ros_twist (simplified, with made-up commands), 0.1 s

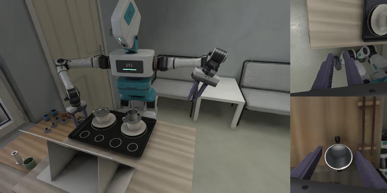R 373 -347 710, 0 0 -100, -93 36 0, 78. L 401 427 1004, 0 -34 -94, 0 -94 34, 24. Base. Camera 1139 301 1438, -85 -16 -50, -17 98 -3

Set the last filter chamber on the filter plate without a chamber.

right_twist: {linear: {x: 0.000, y: 0.000, z: 0.000}, angular: {x: 0.00, y: 0.00, z: 0.00}}
right_gripper: {position: 0.038}
left_twist: {linear: {x: 0.000, y: 0.000, z: 0.000}, angular: {x: 0.00, y: 0.00, z: 0.00}}
left_gripper: {position: 0.024}
cmd_vel: {linear: {x: 0.000, y: 0.000}, angular: {z: 0.00}}
